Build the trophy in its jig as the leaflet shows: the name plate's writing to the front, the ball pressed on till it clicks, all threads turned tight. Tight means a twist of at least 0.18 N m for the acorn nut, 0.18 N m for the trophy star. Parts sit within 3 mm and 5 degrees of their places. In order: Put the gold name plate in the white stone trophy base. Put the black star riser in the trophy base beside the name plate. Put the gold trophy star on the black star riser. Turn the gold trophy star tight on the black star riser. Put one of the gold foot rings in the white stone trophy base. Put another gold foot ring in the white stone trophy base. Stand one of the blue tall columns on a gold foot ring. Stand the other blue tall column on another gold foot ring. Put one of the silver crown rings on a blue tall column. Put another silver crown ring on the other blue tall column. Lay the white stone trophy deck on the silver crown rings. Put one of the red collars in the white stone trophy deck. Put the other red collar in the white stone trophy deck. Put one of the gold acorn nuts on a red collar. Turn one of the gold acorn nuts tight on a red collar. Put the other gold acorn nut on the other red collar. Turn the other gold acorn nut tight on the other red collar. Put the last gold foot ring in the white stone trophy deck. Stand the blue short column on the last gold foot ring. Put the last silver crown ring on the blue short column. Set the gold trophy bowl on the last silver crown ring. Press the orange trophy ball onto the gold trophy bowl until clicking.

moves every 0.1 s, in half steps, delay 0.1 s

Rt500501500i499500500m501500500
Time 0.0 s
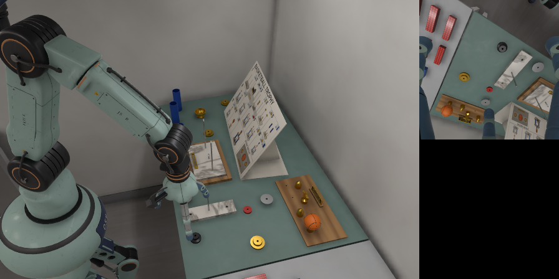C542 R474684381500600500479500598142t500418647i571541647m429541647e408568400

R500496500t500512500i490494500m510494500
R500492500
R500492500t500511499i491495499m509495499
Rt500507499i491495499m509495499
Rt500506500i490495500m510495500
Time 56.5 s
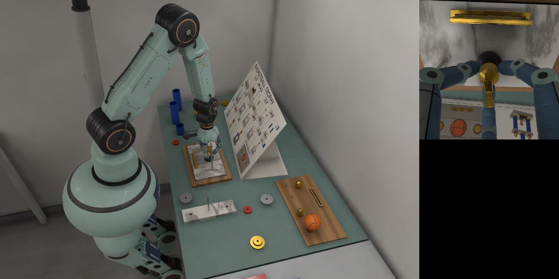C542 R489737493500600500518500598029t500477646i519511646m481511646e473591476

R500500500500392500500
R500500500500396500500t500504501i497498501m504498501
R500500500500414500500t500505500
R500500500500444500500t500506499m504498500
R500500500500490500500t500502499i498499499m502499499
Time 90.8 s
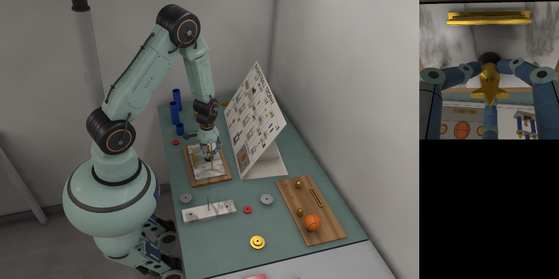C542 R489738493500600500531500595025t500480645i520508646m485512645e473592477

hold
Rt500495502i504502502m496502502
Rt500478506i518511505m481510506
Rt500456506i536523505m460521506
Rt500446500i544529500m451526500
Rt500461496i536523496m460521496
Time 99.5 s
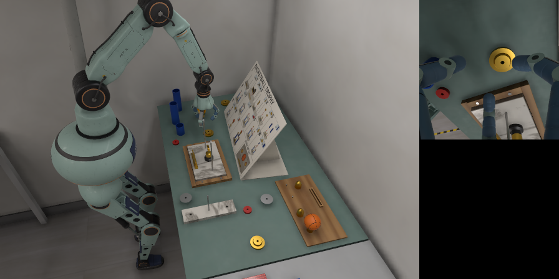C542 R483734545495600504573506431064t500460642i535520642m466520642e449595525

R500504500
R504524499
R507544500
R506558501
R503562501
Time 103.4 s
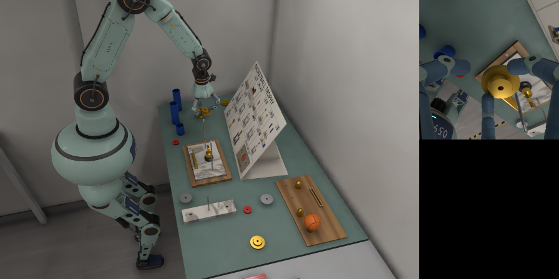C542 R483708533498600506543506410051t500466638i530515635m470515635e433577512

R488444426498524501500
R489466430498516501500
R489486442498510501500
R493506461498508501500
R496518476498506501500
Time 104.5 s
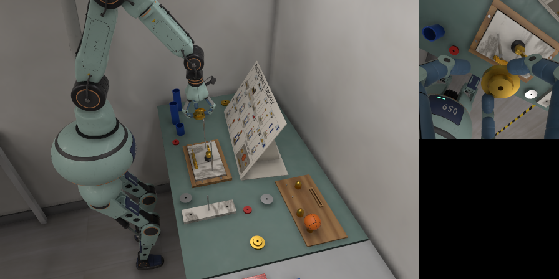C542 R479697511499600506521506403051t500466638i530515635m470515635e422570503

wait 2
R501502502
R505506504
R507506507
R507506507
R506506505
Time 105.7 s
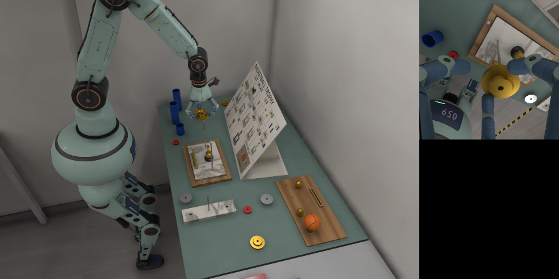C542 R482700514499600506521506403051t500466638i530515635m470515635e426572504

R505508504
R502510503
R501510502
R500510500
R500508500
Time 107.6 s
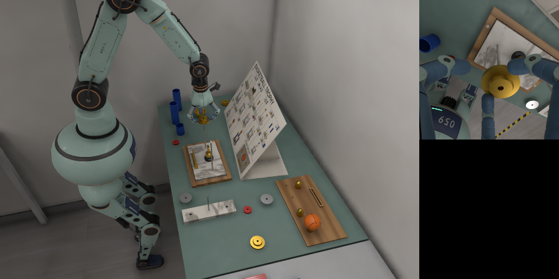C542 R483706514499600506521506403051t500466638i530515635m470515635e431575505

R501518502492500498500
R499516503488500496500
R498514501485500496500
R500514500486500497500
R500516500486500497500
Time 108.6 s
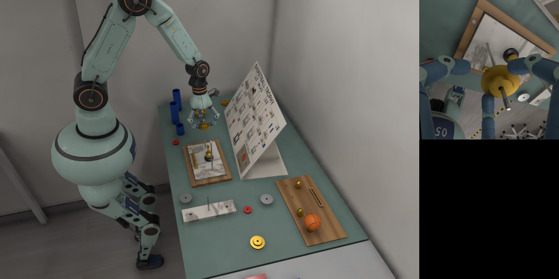C542 R483716514503598483521482404051t500466638i530515635m470515635e437580512

R500518500485500496500
R498518501486500497500
R500520500486500497500
R501520502488500496500
R501522502491500497500
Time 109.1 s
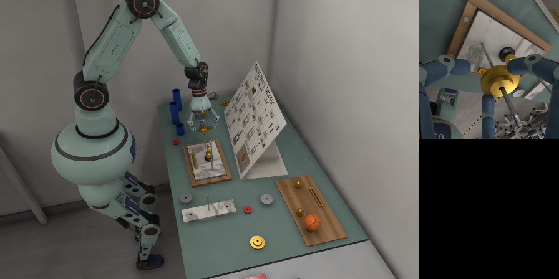C542 R483720514506595470520469407051t500466638i530515635m470515635e441584518

R500524500493500497500
R498528501
R498532501
R500538500
R500544500
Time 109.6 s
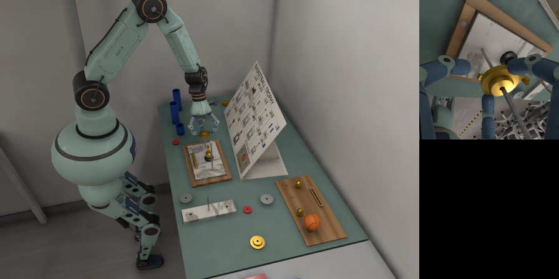C542 R483728514508593465520464409051t500466638i530515636m470515636e446590522

R500548500
R500550500
R500546500
R498538501
R500528500t500501500
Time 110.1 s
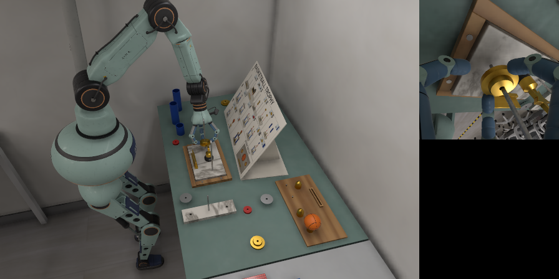C542 R483741514508593464520464409051t500467638i530515636m470515636e454600525

R500514500t500499502i497501502m502500502
Rt500494505i502504506m497503506
R499494503t500491506i506506509m493505509
R499492503i507505507m493505507
R499492503t500492503
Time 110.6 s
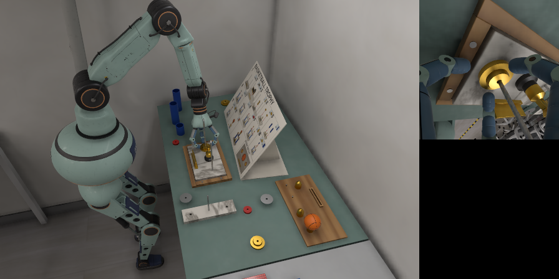C542 R483744514508593465520464409057t500465642i532519641m468518641e455602526

R499490506t500494501
R497486507t500496499
R497482507t500500499
Rt500500501
R499496503
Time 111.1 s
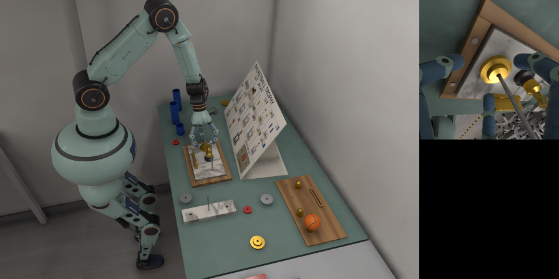C542 R483740515508593465520464409069t500457643i537521645m463521645e453599526

hold
hold
R499484506t500502498i499499499m501499499
R499464516t500507499i492495499m508496499
R500452536501498502500t500502497i498499497m502499497
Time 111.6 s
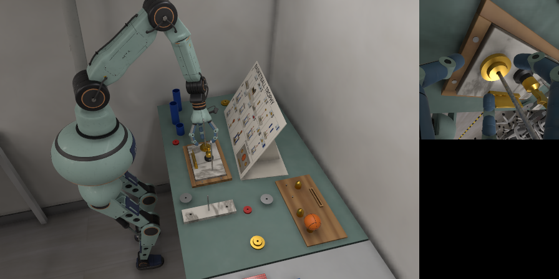C542 R483738516508593465520464409069t500458645i537521645m463521645e452598526

R504448555502496503500t500507498i491495497m509495497
R515452582508494504500t500498500i503502500m498501500
R523464601512492507500t500498500i503502500m497502500
R527476610513490508500
R529486613516488509500i502501499
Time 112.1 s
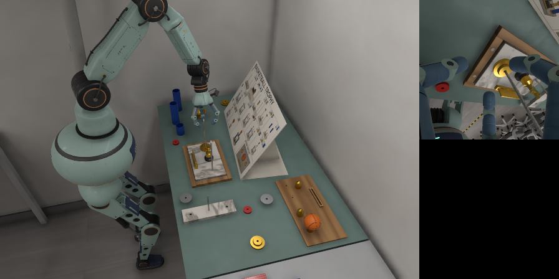C542 R486726534507595470525469408060t500461643i533519643m468519643e444592529

R530492615518488509500
R531496612520486508500
R532502614520486508500
R533506613519486506500
R533510613521486505500
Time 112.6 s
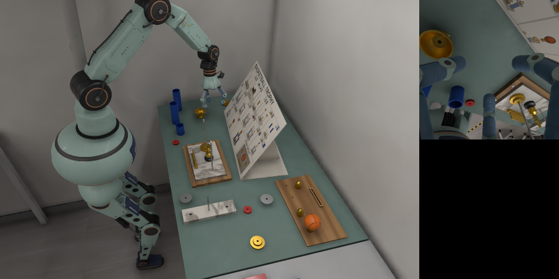C542 R494724566501599486538486409064t500460642i535520642m465520642e446599539

R533514613521488505500
R532520607517488503500
R529524599514490503500
R526526584511494502500
R521528563508496502500
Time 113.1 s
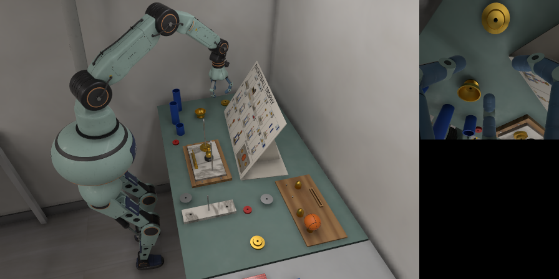C542 R502727597497600501549502413064t500460642i535520642m465520642e450615550

R514528541506498498500
R510526525504498499500
R505516511
R502506503502500499500
hold
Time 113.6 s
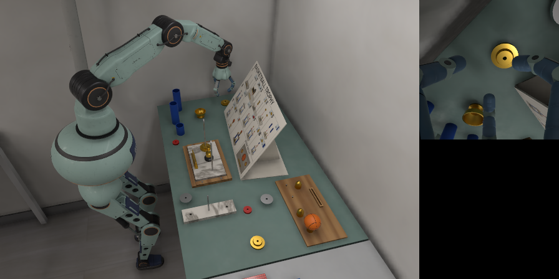C542 R506734608496600505551506414064t500460642i535520642m465520642e453627555

hold
R508522502
R517546503500502500500
R514562503
R508562502499502498500
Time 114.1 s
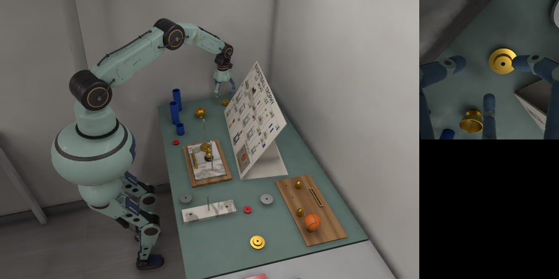C542 R507739608496600505551506414064t500460642i535520642m465520642e454632555

R503552501
R500536500t500502498i495497493m505497493
R500520500502500499500t500510494i490494491m510494491
R499514498t500512491i490494492m510494492
R500510500i501501501m499501501
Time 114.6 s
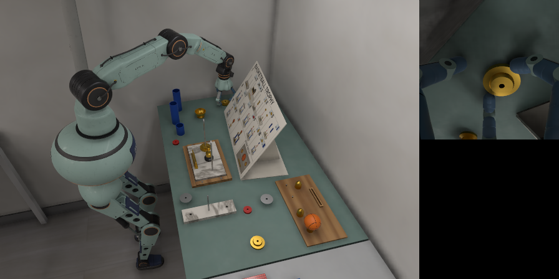C542 R508751609497600505550506414055t500463640i530517637m470517637e455642557

R500510500m498503502
Rt500502498
Rt500500502i498500499m502500500
Rt500494506i494498498m506498499
Rm506498498
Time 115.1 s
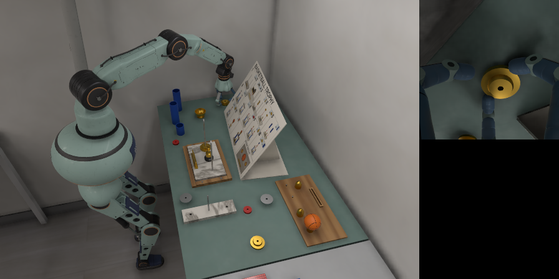C542 R508752609497600505550506414049t500473633i531517637m469517636e455643557

Ri494498498
hold
R500500500
R500496500
R500490500
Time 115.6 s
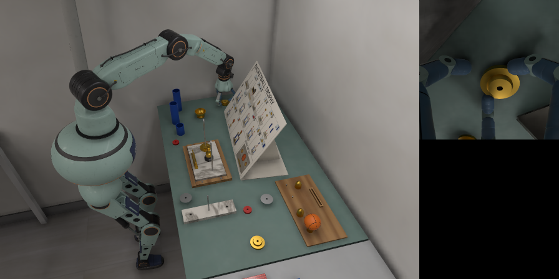C542 R508752608497600505550506414051t500467639i530515636m470515636e455643557

R500484500
R500488500
hold
hold
R500500500
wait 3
R502484499500498500500
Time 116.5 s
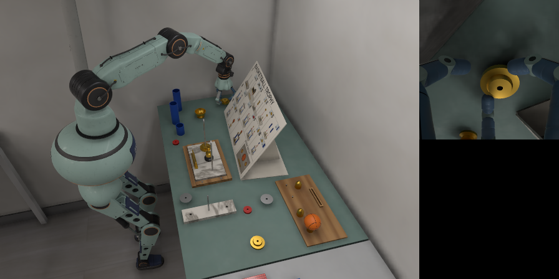C542 R508750608497600505550506414052t500467639i530515636m470515636e455641557

R501464497500494500500
R500440490500486500500
R501424480499478498500
R500406464499466498500
R497400446499456498500
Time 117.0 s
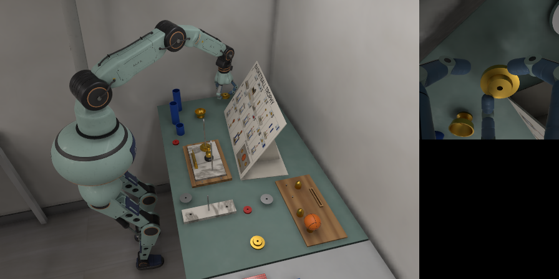C542 R509737606498600505559505419052t500467639i530515636m469515636e454630554

R495404428499446498500
R492412414498438497500
R492426404496432498500
R492436396496428498500
R491448390496424498500
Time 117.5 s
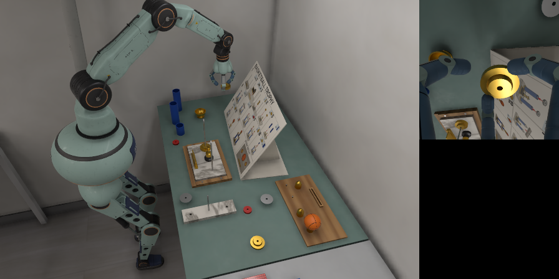C542 R507713586499600503592502461052t500467639i530515636m469515636e449603540

R489454384494418499500
R487462385496418501500
R488468383496416501500
R488476383494418499500
R489480377494416499500
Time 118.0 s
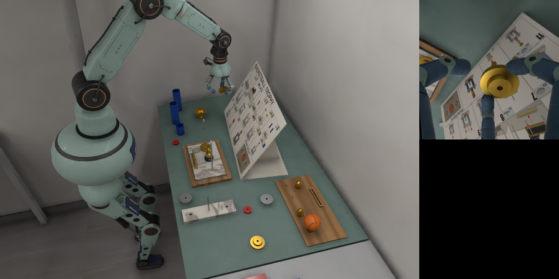C542 R504701555499600501594500535052t500467639i530515636m469515636e442587523

R487484378494418502500
R488488380494420502500
R488492375494422502500
R488494375494426502500
R487496378495434503500
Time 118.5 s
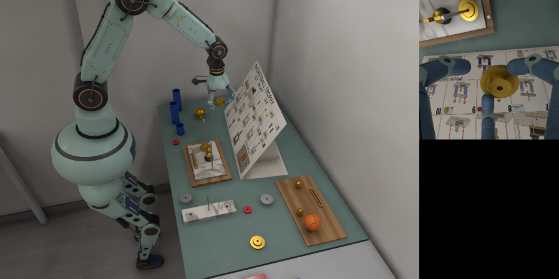C542 R500697521501600497543502590052t500467639i530515636m469515636e435578509

R485500379495440503500
R488502383494448502500
R488504394496460501500
R490506415497472502500
R493506430497480502500
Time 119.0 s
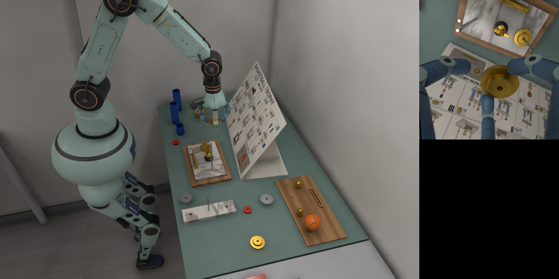C542 R496696490501600495491505599052t500467639i530515636m469515636e431575498

R497504449497486499500
R498502465497492499500
R498502482
hold
R500500500
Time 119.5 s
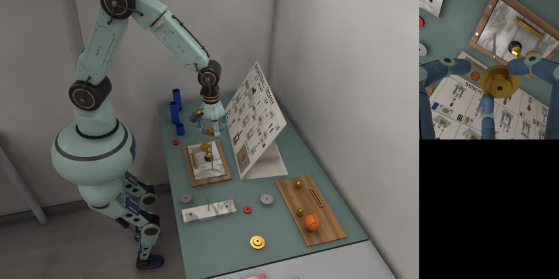C542 R494697477501600494479506598052t500467639i530515636m469515636e432575493

R500500500500500500500
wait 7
R499500498
R498502497
R497506492
R497506492
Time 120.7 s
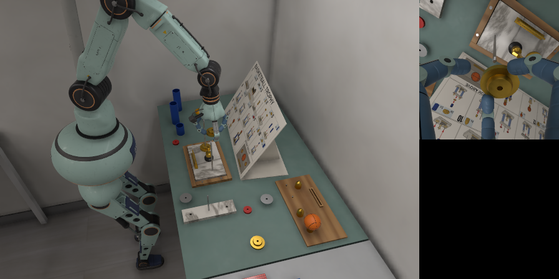C542 R494698477501600494479506598052t500467639i530515636m469515636e432575493

R497506492
R497504492
R495504493
R494506492
R496506491
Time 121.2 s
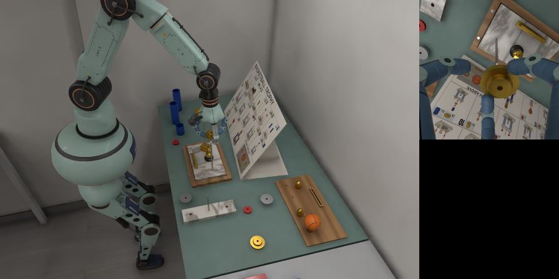C542 R493699474501600494479506598052t500467639i530515636m469515636e432576492

R497506492
R498508497
R499508498
R499508498
R499510498
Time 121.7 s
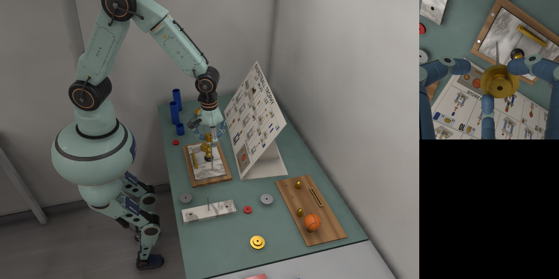C542 R492701473501600494479506598052t500467639i530515636m469515636e433576492

R500510500
R500508500
R500508500
R500510500
R500510500
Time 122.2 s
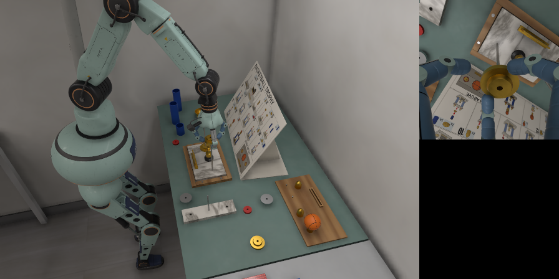C542 R492704473501600494479506598052t500467639i530515636m469515636e435577491

R500508500
R500506500
hold
hold
hold
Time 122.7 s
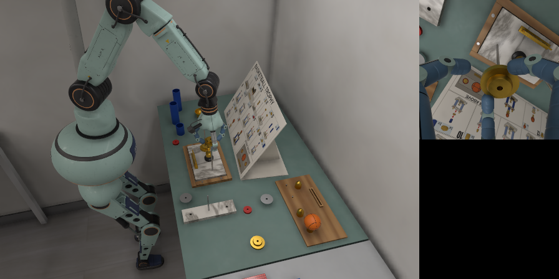C542 R492706473501600494479506598052t500467639i530515636m469515636e436578491

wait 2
R500506500501500502500
R500514500503500501500
R502518499506500501500
R502518499509500503500
R501516497512500504500
R499516498514500503500
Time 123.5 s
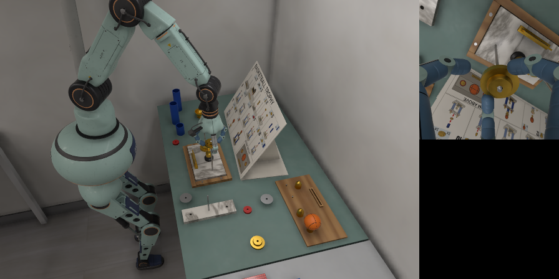C542 R493709473500600498479502598052t500467639i530515636m470515636e439580489

R500516500516500501500
R500514500514500503500
R499514498514500503500
R499516498514500503500
R500518500515500504500
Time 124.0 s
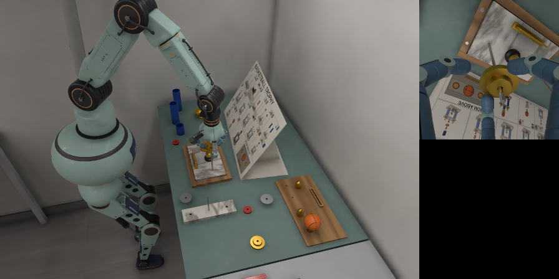C542 R492713473497599511479488597052t500467639i530515636m469515636e443584485

R500516500515500504500
R499518498514500503500
R500518500516500501500
R500518500514500503500
R500520500514500503500
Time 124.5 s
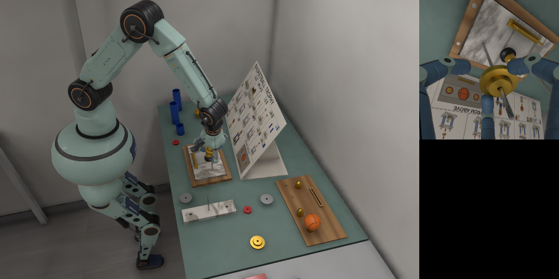C542 R492718473494597525480474594051t500467639i530515636m469515636e447589479

R500522500511500502500
R500522500509500503500
R500524500508500502500
R500528500
R498532501
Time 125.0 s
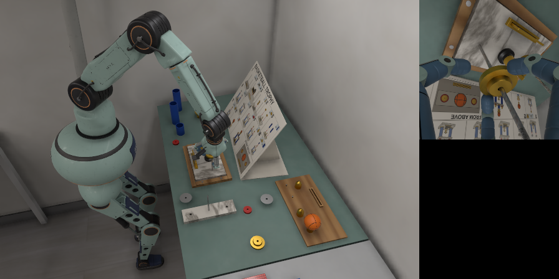C542 R492724473492593535481464591051t500467639i530515636m469515636e452595475

R498540501
R500544500
R500548500
R500548500
R500546500
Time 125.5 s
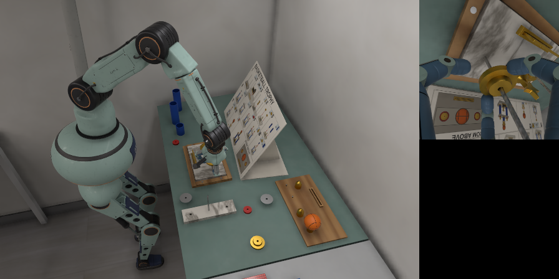C542 R492735473492593536481463591051t500466639i530515635m469515636e457603473

R500536500
R498528501t500501499i495500499
R500514500t500499501i498501502m503501502
R499502498t500494504i503504506m498504506
R501494497t500491506i506506509m495506509
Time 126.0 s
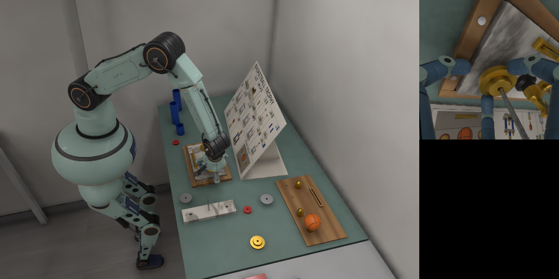C542 R492744473492593536481463591051t500467638i530515636m469515636e461609471

R501492497i507505507m493505507
R502492496
R501490494t500496501
R501486494t500497499
R501482494t500499500
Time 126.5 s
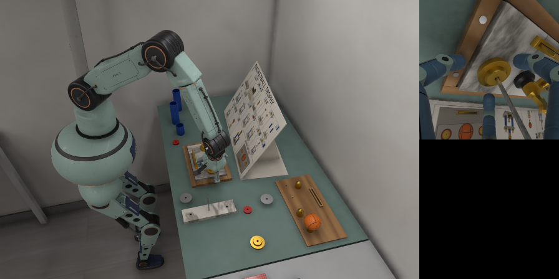C542 R492742472492593535481464591068t500458644i537521645m463521645e460608471

R502488496
Rt500500501
R500500500
hold
R499496498
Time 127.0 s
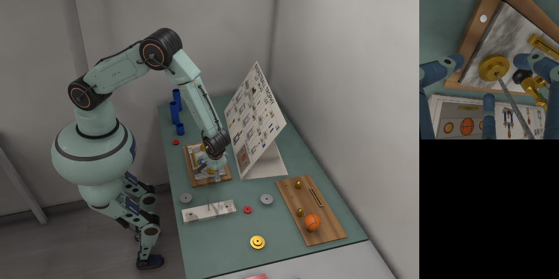C542 R493739472492593536481464591069t500457645i537521645m463521645e459606471

R502482492
R504470488
R502476492
hold
hold
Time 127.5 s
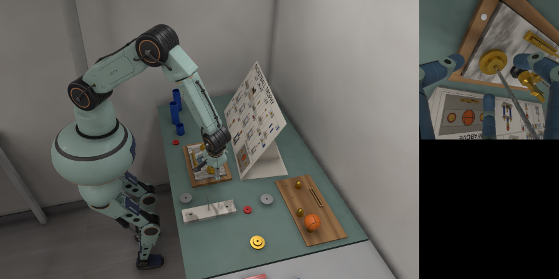C542 R493735470492593535481464591069t500457645i537521645m463521645e457603471

hold
Rt500498501i502501501m498501501
Rt500489504i510506504m490506504
Rt500477505i522513504m478513504
Rt500468502i528516502m472516502
Rt500471498i525515498m475514498
Rt500483497i515509497m485509497
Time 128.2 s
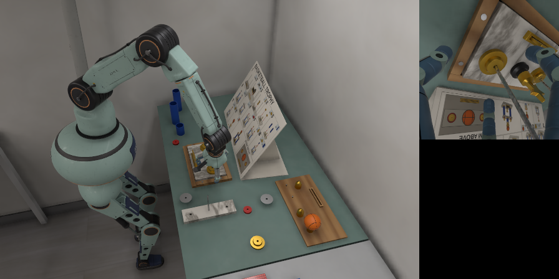C542 R493735470492593536481464591113t500435650i556532649m444532649e457603471

Rt500493498
Rt500498499
hold
hold
R501484494t500513500i490494500m510494500
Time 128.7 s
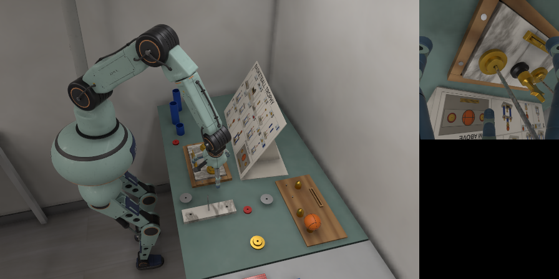C542 R493735470492593536481464591142t500418647i571541647m429541647e457603471

R502464489498502501500
R500438490498506501500t500512500i490494500m510494500
R498418497497508502500t500507499i491495499m509495499
R490410517495508503500t500505500i490494500m509495500
R480412542493512505500t500505500i490494500m510495500
